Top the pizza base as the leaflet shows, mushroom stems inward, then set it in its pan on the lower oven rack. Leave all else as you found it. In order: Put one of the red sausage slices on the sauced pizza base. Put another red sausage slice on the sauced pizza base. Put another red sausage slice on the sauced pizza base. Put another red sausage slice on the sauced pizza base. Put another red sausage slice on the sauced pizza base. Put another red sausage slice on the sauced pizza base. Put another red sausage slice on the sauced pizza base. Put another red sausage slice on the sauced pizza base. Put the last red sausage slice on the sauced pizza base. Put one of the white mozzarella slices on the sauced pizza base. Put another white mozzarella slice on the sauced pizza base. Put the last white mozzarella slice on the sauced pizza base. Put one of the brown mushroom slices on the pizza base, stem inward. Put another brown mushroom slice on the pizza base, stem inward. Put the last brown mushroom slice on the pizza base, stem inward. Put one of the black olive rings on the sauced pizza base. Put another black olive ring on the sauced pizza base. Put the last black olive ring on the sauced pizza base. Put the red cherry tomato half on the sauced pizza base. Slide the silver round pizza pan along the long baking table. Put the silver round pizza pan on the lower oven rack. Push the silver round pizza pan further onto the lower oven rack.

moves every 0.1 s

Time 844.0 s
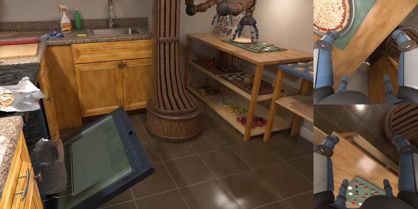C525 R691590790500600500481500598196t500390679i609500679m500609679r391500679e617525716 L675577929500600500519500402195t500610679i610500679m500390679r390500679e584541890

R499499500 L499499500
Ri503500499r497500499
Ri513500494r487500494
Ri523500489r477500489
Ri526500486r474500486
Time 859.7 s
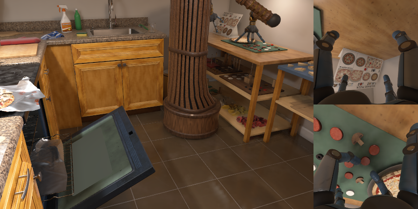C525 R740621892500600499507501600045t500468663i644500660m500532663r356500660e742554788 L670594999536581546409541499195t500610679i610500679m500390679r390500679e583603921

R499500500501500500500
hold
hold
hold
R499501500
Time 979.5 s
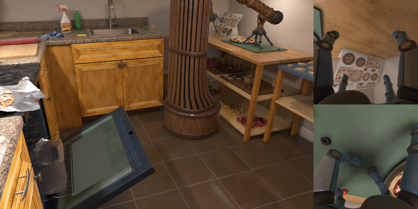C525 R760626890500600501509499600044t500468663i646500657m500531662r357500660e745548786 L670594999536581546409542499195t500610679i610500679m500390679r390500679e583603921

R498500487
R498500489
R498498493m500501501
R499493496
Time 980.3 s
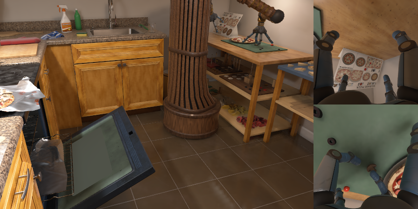C525 R760622890500600500509500600044t500468663i646500657m500532663r357500660e747546787 L670594999536581546409541499195t500610679i610500679m500390679r390500679e583603921

R500496513
hold
hold
R499499500
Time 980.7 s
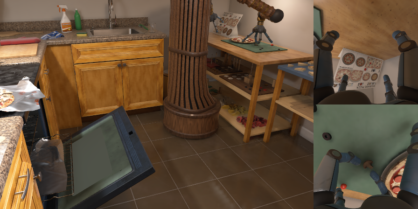C525 R760621894500600500509500600044t500468663i646500657m500532662r357500660e747545790 L670594999536581546409541499195t500610679i610500679m500390679r390500679e583603921

hold
R499500503500503500500
R500502507500510500500
R500504509500511500500
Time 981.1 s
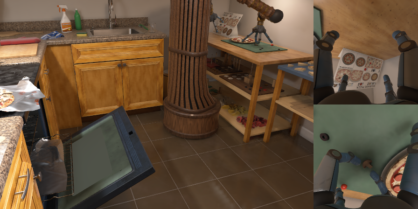C525 R760622895500600500516500599044t500468663i646500657m500532662r357500660e747546792 L670594999536581546409541499195t500610679i610500679m500390679r390500679e583603921

R500507508
R499509505
R499509501
R499507499t500506500m500496500r497500497
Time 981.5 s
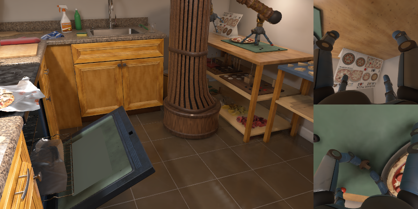C525 R761626898499600500520501598044t500468663i646500657m500532662r357500660e746549795 L670594999536581546409541499195t500610679i610500679m500390679r390500679e583603921

R499505499e500500502
R499503500t500505500m500496500
Rt500505500m500495500r497500497
Rt500505500
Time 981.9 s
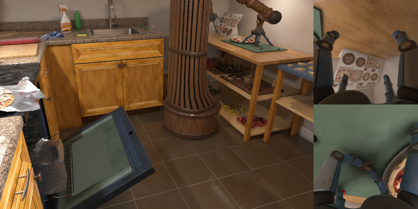C525 R761628897499600500520500598033t500475663i646500657m500528663r358500661e746549795 L670594999536581546409541499195t500610679i610500679m500390679r390500679e583602921

Rt500500499m500499500
Rt500500499i497500503m500499499r498500498
Ri494500505m500498498r499500499
Rt500502499m500497498r500500499
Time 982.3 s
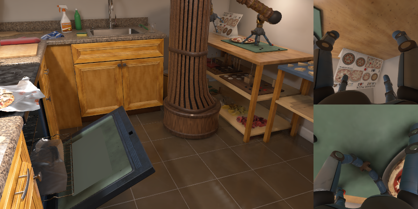C525 R761628897500600500520500598032t500475663i642500661m500527662r360500663e746549795 L670594999536581546409541499195t500610679i610500679m500390679r390500679e583602921

Rm500498499r499500499
Ri497500503r499500499
R499495500i497500502
R499489500
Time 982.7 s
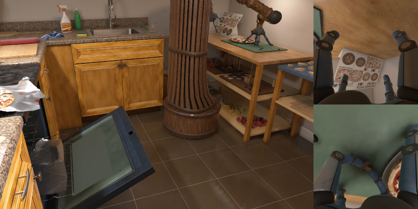C525 R761627897500600500520500598031t500476662i637500665m500527662r363500665e746548795 L670594999536581546409541499195t500610679i610500679m500390679r390500679e583602921

R497479504500504500500i501500499m500498499
R492468511500510500500
R485466520500517500500e504494520
R478472530500523500500e502497531
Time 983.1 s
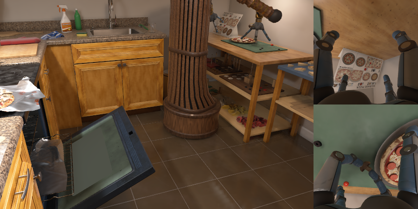C525 R757614904500600500539500592031t500476662i637500665m500527662r363500665e748546798 L670594999536581546409541499195t500610679i610500679m500390679r390500679e583602921

R474480536500527500500e499502539
R472487539500528500500
R472492540500527500500
R471496540500527500500
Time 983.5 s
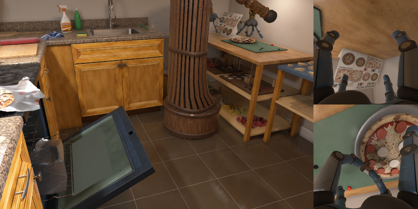C525 R745609922499600500574500567031t500476662i638500665m500527662r363500665e746548816 L670594999536581546409541499195t500610679i610500679m500390679r390500679e583602921

R471502539500528500500e487508543
R472508539500528499500e486507541
R476514535501525499500
R480519527501521499500
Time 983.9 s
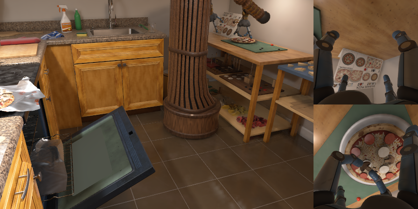C525 R734614938500600499595501532031t500476662i638500665m500526662r363500665e740553834 L670594999536581546409541499195t500610679i610500679m500390679r390500679e583602921

R487520518501516499500
R492521509501509500500
R497517503501504500500
R499511500
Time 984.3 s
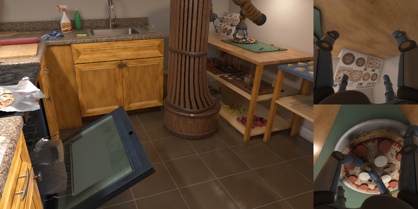C525 R731622943500600499598501519031t500476662i638500665m500526662r363500665e735557839 L670594999536581546409542499195t500610679i610500679m500390679r390500679e583602921

R500506499i502500499m500499500r498500499
R500503499501500500500t500501500i501500500m500499500r499500500
R500501499t500499500m500501500
Rt500498500m500502500
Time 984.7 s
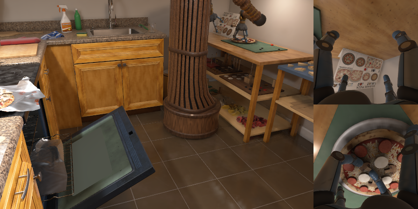C525 R731624943500600500598500519032t500475663i638500664m500527663r363500665e734558838 L670594999536581546409542499195t500610679i610500679m500390679r390500679e583602921

Rt500497500i499500501m500503500
hold
Rt500497500i504500497m500501500r496500496
Ri506500495r493500494
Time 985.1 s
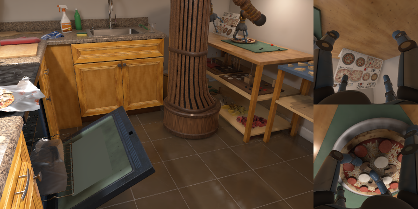C525 R731624943500600500598500519038t500472663i639500664m500530663r363500665e734558838 L670594999536581546409542499195t500610679i610500679m500390679r390500679e583602921

Ri506500495r495500496
Ri505500495r491500492
Ri504500497r495500496
Ri503500497r495500496
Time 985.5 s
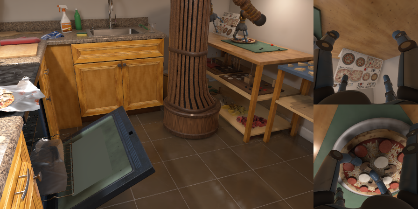C525 R731624943500600500598500519039t500471663i643500660m500530663r357500661e734558838 L670594999536581546409542499195t500610679i610500679m500390679r390500679e583602921

Rr496500496
hold
Rr497500497
Rr495500496
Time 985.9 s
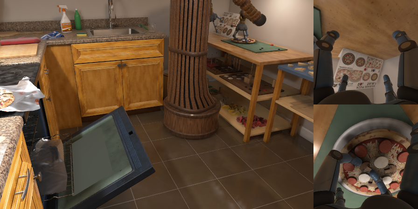C525 R731624943500600500598500520039t500471663i646500657m500530663r357500661e734558838 L670594999536581546409542499195t500610679i610500679m500390679r390500679e583602921

R500498498
R500492499r497500497e504494502
R500484497t500502500m500497500e506491501
R505476485500499500500t500505500m500495500
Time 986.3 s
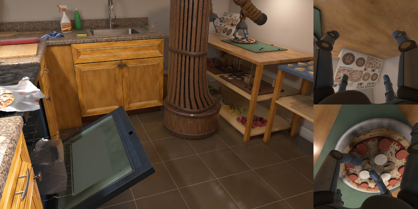C525 R732619941500600500598500520036t500472663i646500657m500528663r354500657e736557838 L670594999536581546409542499195t500610679i610500679m500390679r390500679e583602921

R510474471m500495500
R515480460500499500500t500501500i498500502m500498499r502500502
R517488454t500501501i500499500m500498500r500500501e509502460
R518493452499499500500t500501500i498500502m500498499r502500502e510499457
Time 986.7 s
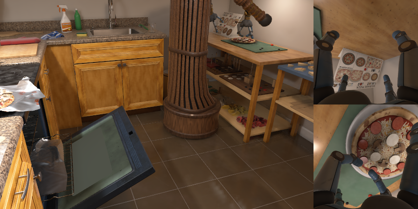C525 R738611924501600501598499521029t500476663i645500658m500524663r354500657e739557822 L670594999536581546409542499195t500610679i610500679m500390679r390500679e583602921

R518495451499498500500i496500503r503500502e514489455
R517498451i501500499m500499500r499500499e512488454
R518499451499499501500i502500498m500500501e504495455
R517501451499499501500r495500496e499500456
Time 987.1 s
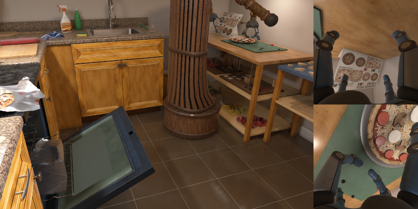C525 R746611902500600501597499524027t500477663i645500658m500523663r356500660e743554801 L670594999536581546409542499195t500610679i610500679m500390679r390500679e583602921

R517502451499499501500r496500496e496501456
R518503451499499501500r498500498e494501457
R518504452499499500500r499500499e492499458
R517505452499499500500e491498459
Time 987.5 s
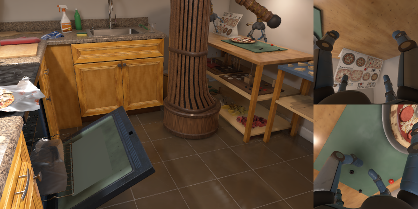C525 R754612881500600501597500526028t500477663i646500657m500524663r354500657e739555780 L670594999536581546409542499195t500610679i610500679m500390679r390500679e583602921

R516506453499499500500e489498461
R514508458499499500500e489499467
R512508465499499500500e490498473
R509509474499499500500
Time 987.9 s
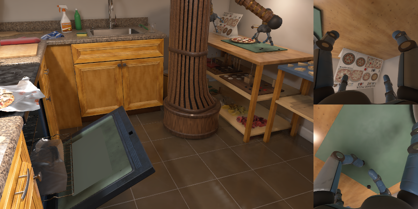C525 R760616863500600501596500527028t500477663i646500657m500524663r354500657e734554763 L670594999536581546409542499195t500610679i610500679m500390679r390500679e583602921

R506510482
R502508491
R500503498
R499500500
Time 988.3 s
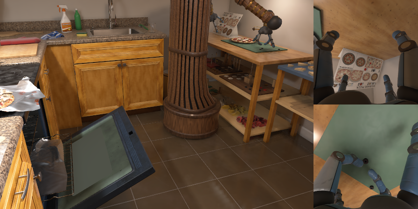C525 R761619860500600500596500528028t500477663i646500657m500524663r354500657e731555760 L670594999536581546409541499195t500610679i610500679m500390679r390500679e583602921

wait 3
R499499500
hold
R498499501
hold
hold
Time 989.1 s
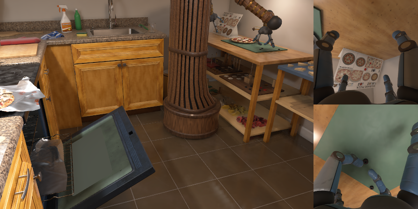C525 R761620860500600500596500528028t500477663i646500657m500524663r354500657e731555760 L670594999536581546409541499195t500610679i610500679m500390679r390500679e583602921

R499499500
hold
R499503500
R499511500
R499516499
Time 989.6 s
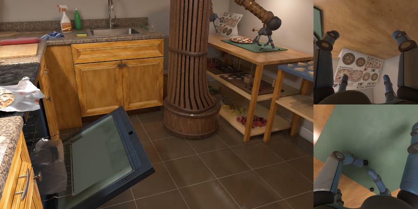C525 R761623860500600500596500528028t500477663i646500657m500524663r354500657e731556760 L670594999536581546409541499195t500610679i610500679m500390679r390500679e583602921

R498515499
R498511500t500505500m500495499
R499506500
R499503500t500505500m500495500
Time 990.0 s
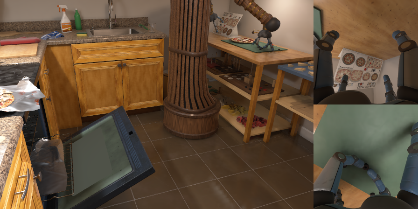C525 R761628860500600500596500528019t500481663i646500657m500520662r354500657e729558760 L670594999536581546409541499195t500610679i610500679m500390679r390500679e583602921

Rt500505500m500495500
Rt500505500m500495500
Rt500500499m500499499r501500501
Rt500500499i496500503m500499498r504500504
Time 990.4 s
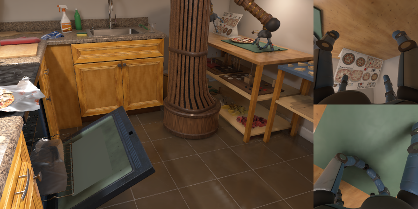C525 R761628860500600500596500528015t500483663i646500658m500518663r354500658e729559760 L670594999536581546409541499195t500610679i610500679m500390679r390500679e583602921

Ri494500505r505500504
Rt500502499m500497498
Ri496500503m500497499r503500502
Ri496500503r504500503
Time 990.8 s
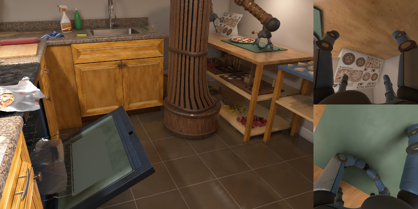C525 R761628860500600500596500528014t500483662i639500663m500517663r360500662e729559760 L670594999536581546409541499195t500610679i610500679m500390679r390500679e583602921

R499495500
R499489500i498500502
R498480505e509491505
R495470515e515488513
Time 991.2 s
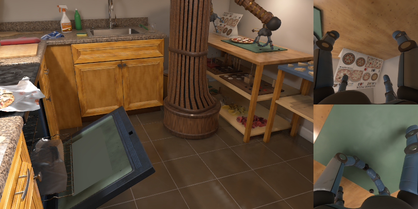C525 R761622861500600500596500528014t500483663i637500665m500517663r362500664e730557761 L670594999536581546409541499195t500610679i610500679m500390679r390500679e583602921

R491468527e518490524
R488474537e519494534
R486480543e518496541
R485485545e516497544
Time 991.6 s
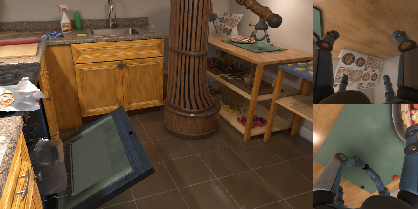C525 R756611878500600500596500528014t500483663i637500665m500517663r362500664e738554774 L670594999536581546409541499195t500610679i610500679m500390679r390500679e583602921

R485488546e514497545
R485491546e511497545
R484493547e509496546
R484496547e506496546
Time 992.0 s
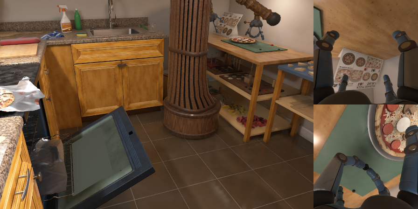C525 R750608899500600499596500527014t500483663i637500665m500517663r362500664e744552794 L670594999536581546409541499195t500610679i610500679m500390679r390500679e583602921

R485498547e503497546
R485501547e501497546
R484504546e498498545
R484508545e496498544
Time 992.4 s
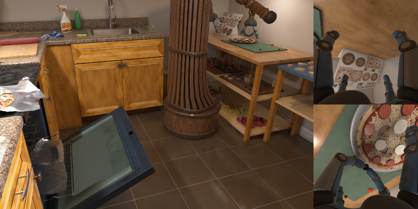C525 R744609920500600499596501527014t500483663i637500665m500517663r362500664e745550815 L670594999536581546409541499195t500610679i610500679m500390679r390500679e583602921

R487512541
R489515534
R492518524
R495519513
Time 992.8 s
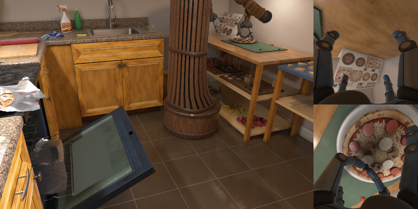C525 R740616934500600499596501528014t500483663i637500665m500517663r362500664e742551830 L670594999536581546409541499195t500610679i610500679m500390679r390500679e583602921

R498516504
R499511500
R500507499t500501500m500499500
R500504499t500501500m500499500
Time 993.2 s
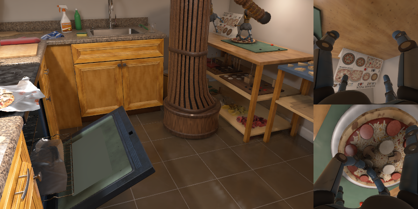C525 R740621935500600500596500528015t500483663i637500665m500517663r362500664e740553831 L670594999536581546409542499195t500610679i610500679m500390679r390500679e583602921

Rt500499500m500501500
Rt500498499m500502499
Rt500497499m500503499
Rt500497500m500503500
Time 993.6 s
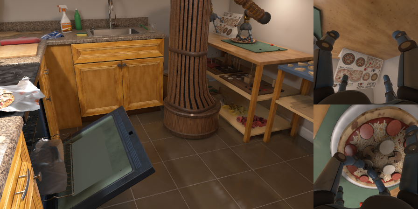C525 R740621935500600500596500528019t500481662i637500665m500519662r362500664e740553830 L670594999536581546409542499195t500610679i610500679m500390679r390500679e583602921

Ri503500498r497500498
Ri506500495r495500496
Ri507500495r494500495
Ri505500495r495500496
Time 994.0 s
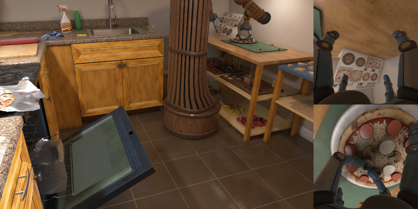C525 R740621935500600500596500528022t500479663i643500660m500521663r357500660e740553830 L670594999536581546409542499195t500610679i610500679m500390679r390500679e583602921

Ri504500497r496500497
hold
Ri501500499
hold
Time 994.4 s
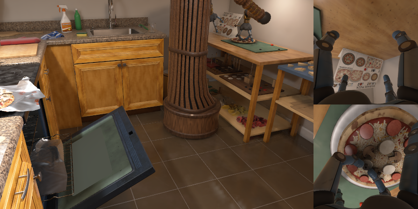C525 R740621935500600500596500528022t500479663i644500659m500521663r354500658e740553830 L670594999536581546409542499195t500610679i610500679m500390679r390500679e583602921

Ri501500499
Ri505500496
R499498499i505500496
R500491499i502500498e503494502
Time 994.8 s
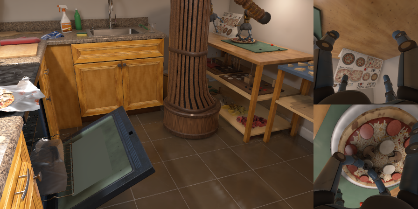C525 R740621935500600500596500528022t500479663i647500657m500521663r354500658e740553830 L670594999536581546409542499195t500610679i610500679m500390679r390500679e583602921

R500484497t500497500m500503500e506491500
R502477484500498500500
R504475469500495500500i502500498
R506480456500494500500
